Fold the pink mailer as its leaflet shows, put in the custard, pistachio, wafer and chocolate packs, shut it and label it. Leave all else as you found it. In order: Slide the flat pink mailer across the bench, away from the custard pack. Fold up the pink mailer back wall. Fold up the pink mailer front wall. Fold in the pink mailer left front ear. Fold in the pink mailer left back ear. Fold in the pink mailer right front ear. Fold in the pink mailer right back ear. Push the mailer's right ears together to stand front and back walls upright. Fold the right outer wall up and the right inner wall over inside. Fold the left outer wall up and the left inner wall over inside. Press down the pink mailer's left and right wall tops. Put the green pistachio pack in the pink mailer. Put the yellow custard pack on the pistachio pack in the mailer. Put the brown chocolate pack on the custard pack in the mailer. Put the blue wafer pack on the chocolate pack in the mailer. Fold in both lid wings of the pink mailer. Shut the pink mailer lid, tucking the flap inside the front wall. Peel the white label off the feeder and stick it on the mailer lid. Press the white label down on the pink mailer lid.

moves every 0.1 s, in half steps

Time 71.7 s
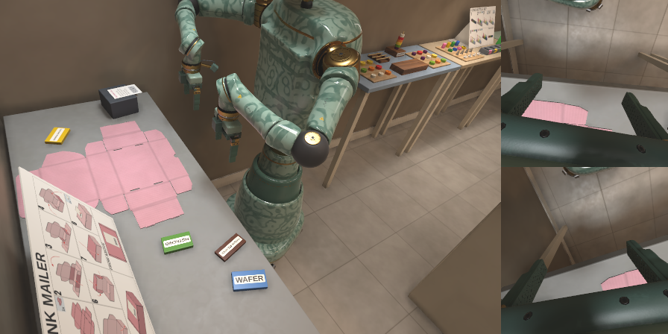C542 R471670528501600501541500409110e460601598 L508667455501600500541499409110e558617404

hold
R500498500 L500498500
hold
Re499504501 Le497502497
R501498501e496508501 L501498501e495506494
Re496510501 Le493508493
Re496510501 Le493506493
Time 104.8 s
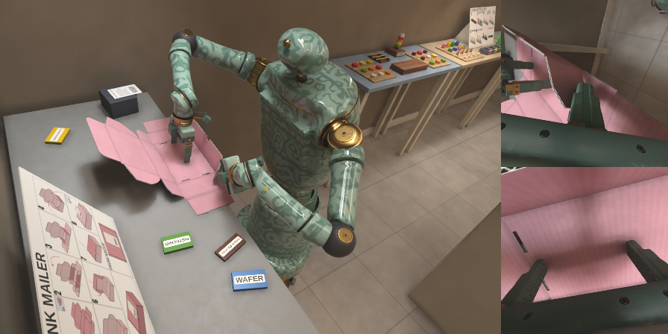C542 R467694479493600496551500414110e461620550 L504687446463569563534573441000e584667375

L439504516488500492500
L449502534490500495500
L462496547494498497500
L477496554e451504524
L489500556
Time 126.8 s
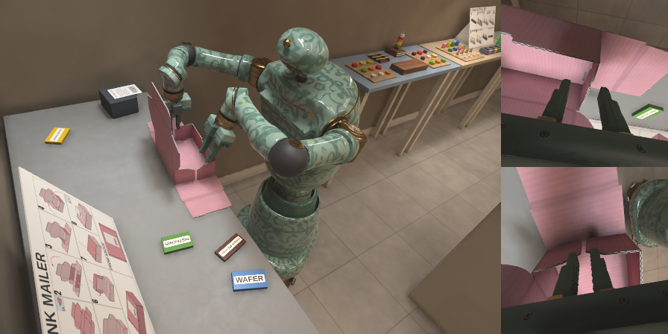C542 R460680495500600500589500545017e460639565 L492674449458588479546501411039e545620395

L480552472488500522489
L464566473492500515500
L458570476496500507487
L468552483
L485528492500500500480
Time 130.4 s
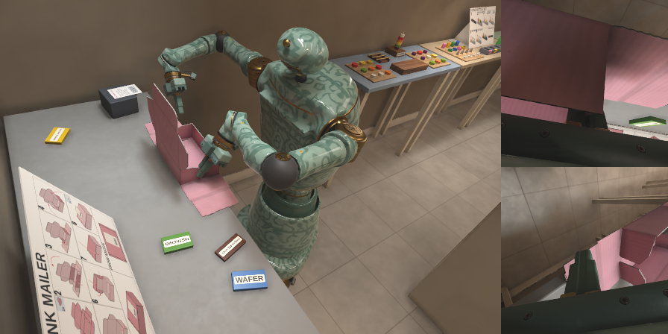C542 R460689532529574439544433440000e495641617 L487690445450581470552500415002e541631396

R504564513479522495500
R505572509474520505500
R504548507484512507500
R500516503
hold
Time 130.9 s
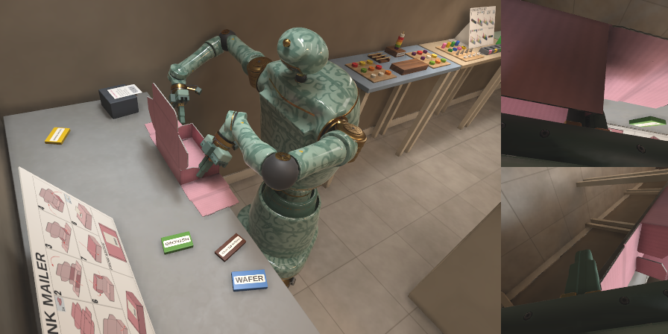C542 R461702534519564425535424445000e501640620 L487690445450581470552500415002e541631396

R501500499
R496500496499502501500
R467502476497510508500
R442496458495516515500
R459462462494512511500
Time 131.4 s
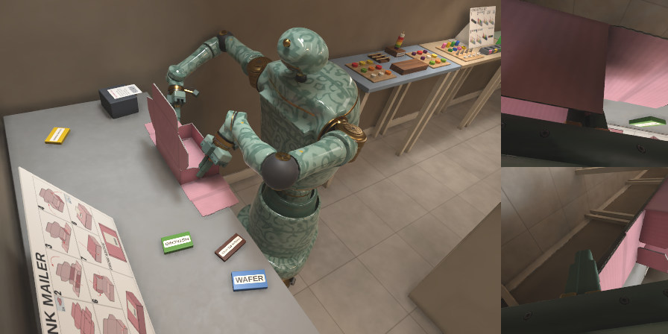C542 R454702530511563423536426444000e498641618 L487690445451581469553500415002e541631396

R488424467496504504500
R501412466496498498500
R503416459496492493500
R499422446499486487500
R497430435501484483518
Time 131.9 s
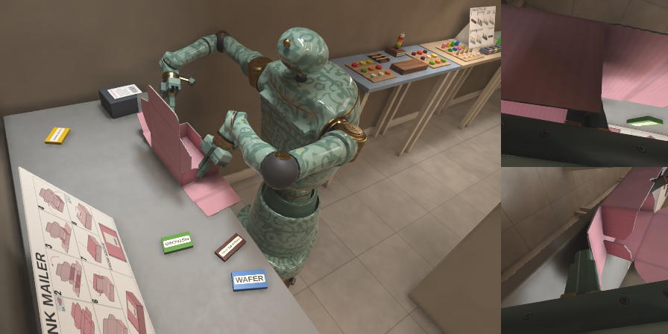C542 R452681520515561422536423447000e493641615 L487689444450581468555501416004e541631396

R503440418501488483500
R505450408503494489523
R508458403506496495500e433498431
R511468403511494500516e435488424
R516488420518498508500
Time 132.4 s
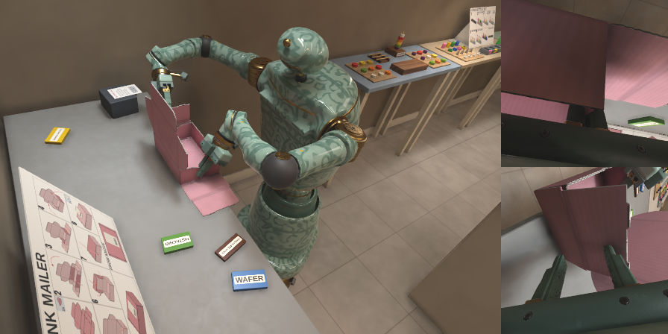C542 R453669496526563427534423445054e475642598 L487689445450581469553501415002e541631396

R521506437523504516513
R520524457526506522500
R518536470526504525500
R512534483525506526500
R507524493523506528500
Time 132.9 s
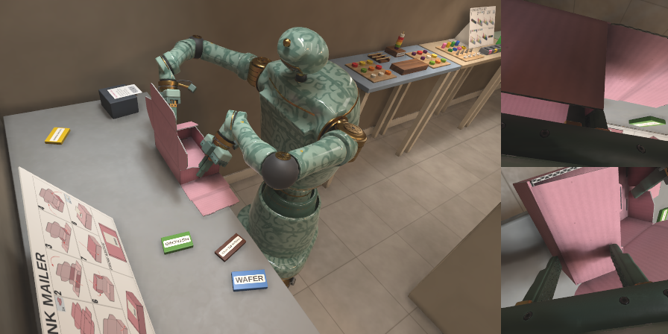C542 R458675485508582444544446428067e467638586 L487689445450581469553500415002e541631396

R504518496522506529500
R504518496522508529494
R504518499523506531500
R504520499522504529495
R503522500522504529500
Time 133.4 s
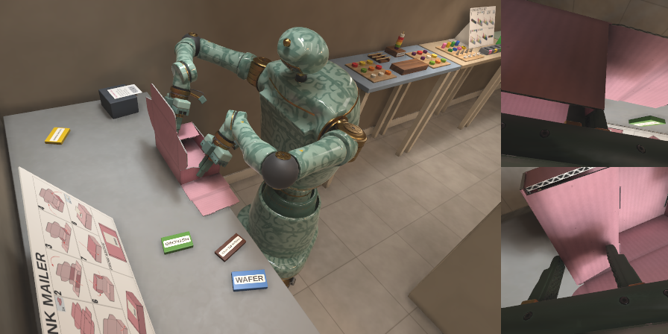C542 R458679485481591463551477417058e464633578 L487689445451581469553500415002e541631396

R503524500522502529491
R500526503514502530500e491486467
R500530503507500529496
R498530504503500521500
R498528504501500516494
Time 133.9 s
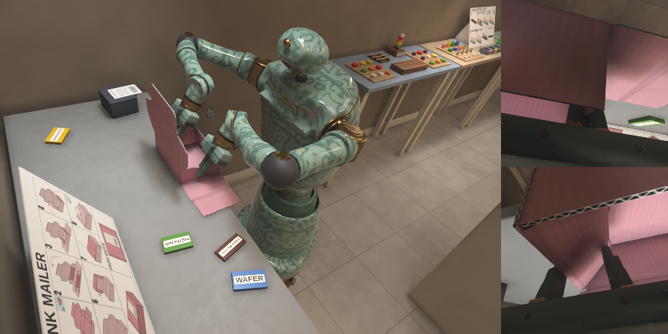C542 R458685486455585474552502415046e462631569 L488689445451581469553500415002e541631396

R498526507504500510500
R498524507507500504483
R495514510
R497512511503500497490
R494508514500502497490
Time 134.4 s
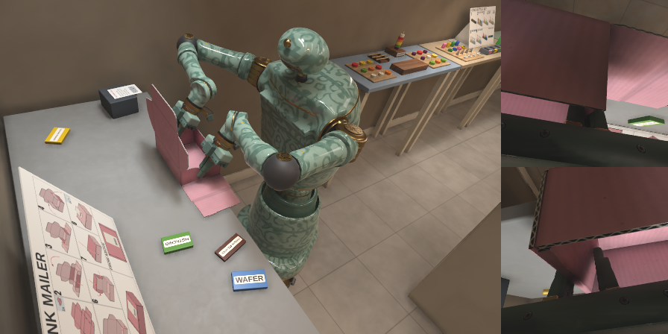C542 R457687488450583474553505415024e462633571 L488689444450581470552500415003e542631396

R492506515502502496490
R491504511500502494490
R494504508500502497491
R496504504501502499492
R496504504504502499500
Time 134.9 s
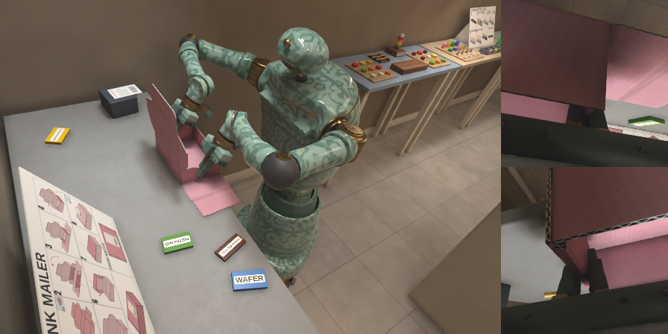C542 R456686490453583470553499415010e463634576 L488689445451581469552500415002e541631396

R499504501504502499496
hold
hold
R499506501503502497504
L499508501500500500520
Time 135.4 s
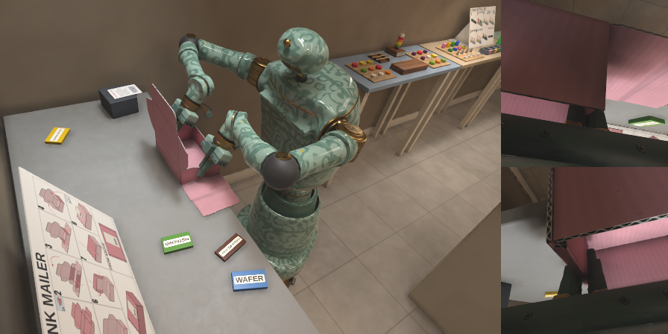C542 R456687490453583471552500415009e463634576 L488689445451581469552500415002e541631396

hold
hold
hold
L504494502501500499500
L514464506509500486500
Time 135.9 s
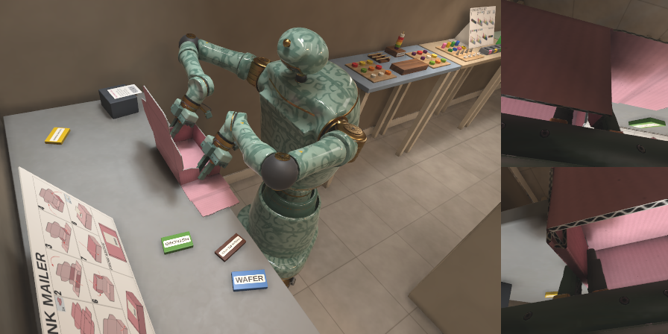C542 R456686490453583471552500415009e463634576 L488690445451582470552500415022e541631396

L525432512516500477500e517456492
L532430505521502475500
L535442497526504478488
L537462482530508488500
L539480472533510497493
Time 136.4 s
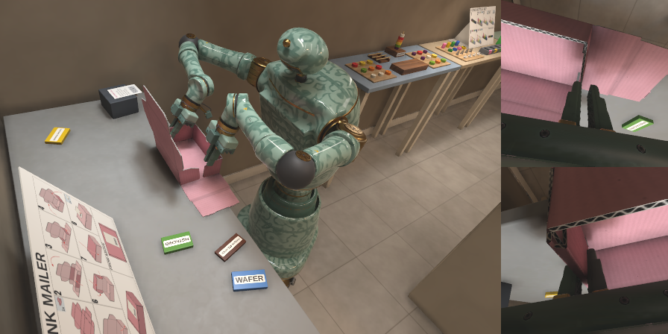C542 R456687490453583471552500415009e463634576 L496675445466593489550508414010e551625388

L542494463535510500500
L544502462535508500495
R501506501 L548512466534506504500
L551520469534504507500
R503506503 L555528474534504507500
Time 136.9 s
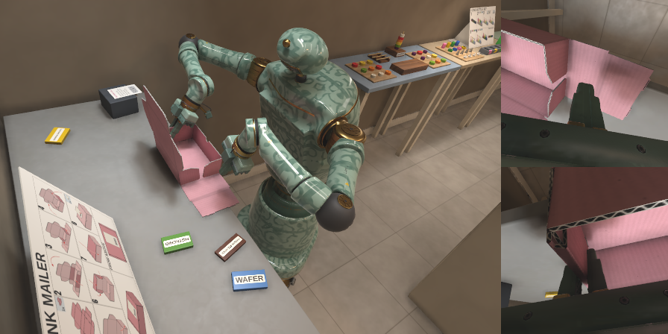C542 R456687490453583471552500415009e463634576 L509677436464590523543538418000e577640372

L557534477534502507500
R503506503 L559538475535502508500
R504506504 L557540477534502510500
L550548481531498512500
R503506503501500499500 L540558487526496514500
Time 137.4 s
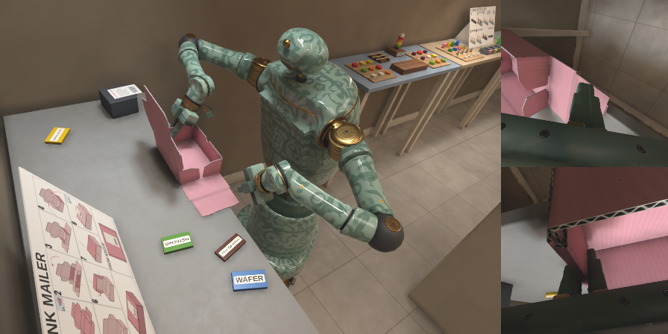C542 R456687490453583471552500414009e463634576 L524687430457575550538565435000e612651370

L527574494516490520500
L517578498506486524500
L510548499501490518500
hold
hold
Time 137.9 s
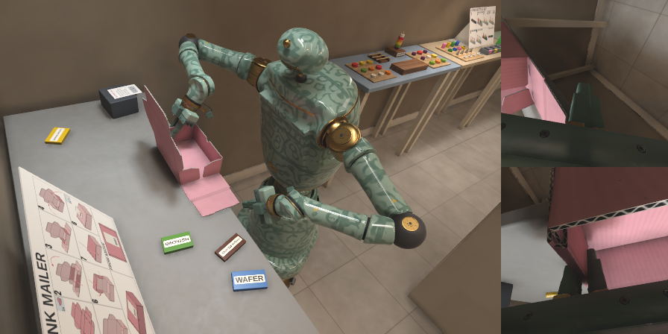C542 R456687490453583471552500414009e463634576 L529701429442563551532576443000e626652374

L500500503
hold
hold
L463500480494492505500
L431496464491484511500
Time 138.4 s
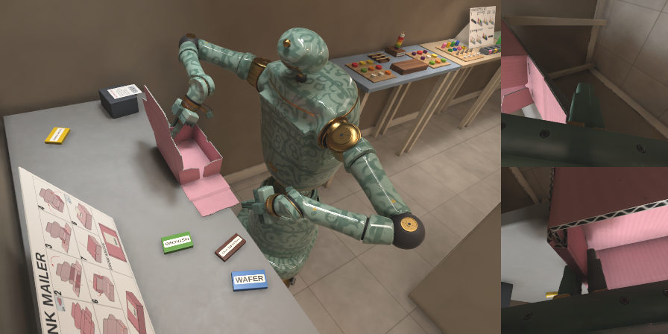C542 R456687491453583471552500414009e463634576 L525701427440563549532575442000e624654374

L441462478494488508500
L467422503500496506500
L472410517506502503500
L462414521508506500500
L450422522512512495500
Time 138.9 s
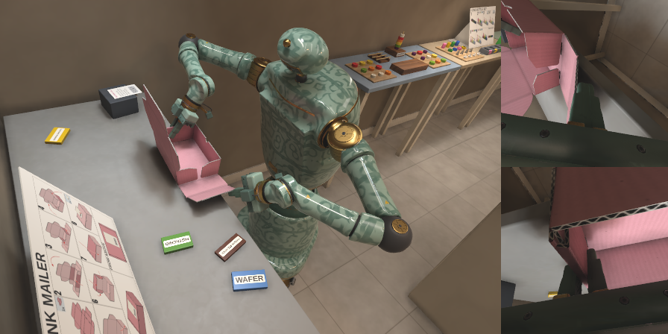C542 R456687491452583473550501413009e463633575 L514684427436560548531577444000e615654371

L441430525514514492518
L429438536513512493500
L419448545510506493535
L418458549503504492500
L420468552493504490516
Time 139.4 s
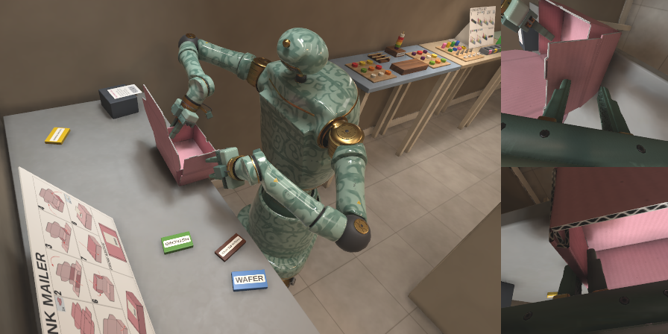C542 R456687491453584472551500414009e463633575 L495669437446561558532579447038e586654371

L436488549482500489500
L455506545475496488513
L469524537469496488500
L479536530466496487500
L489534518465494489500
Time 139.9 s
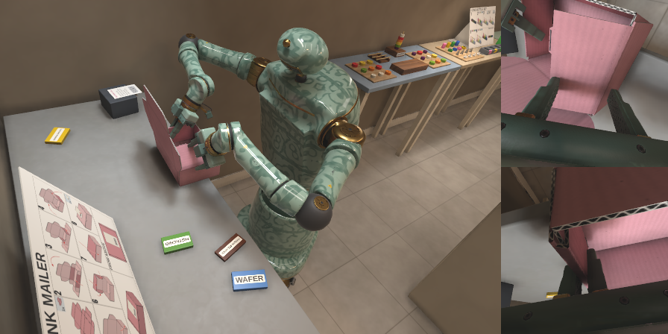C542 R456687490453583472551500414009e463633575 L483672447453578541541560431067e562645379

L494526508464492490500
L498520504463492493500
L498520504463494493494
L500520503463496493500
L501518501463496493494
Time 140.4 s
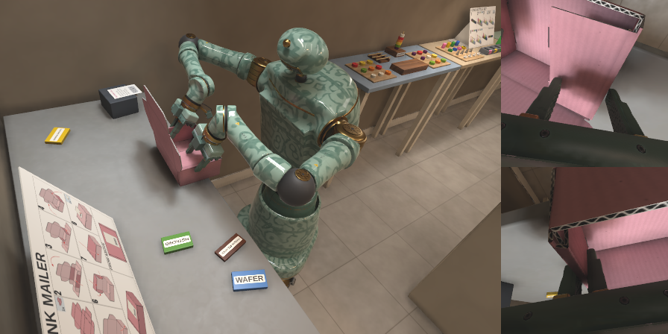C542 R456687491453583472551500414009e463633575 L482678448457590508549530418061e550633387

L501522501465496494500
L501524501463498496491
L503524497466498502500
L504528499470500506497
L506528497476500506500
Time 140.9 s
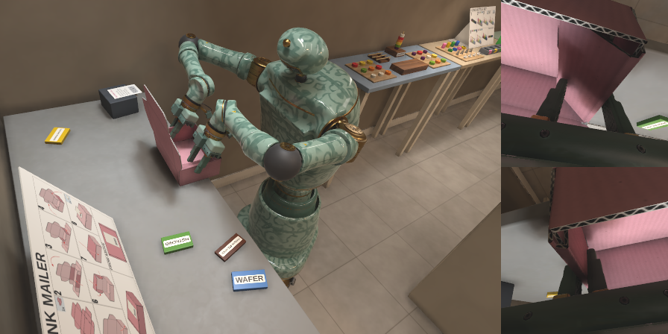C542 R456687491452583472551501414009e463633575 L483684447457587476552502414047e541624398

L504526499484500507494
L506520495490500501500
L506520495493500496490
L507510490496500496483
L507504490499500499490
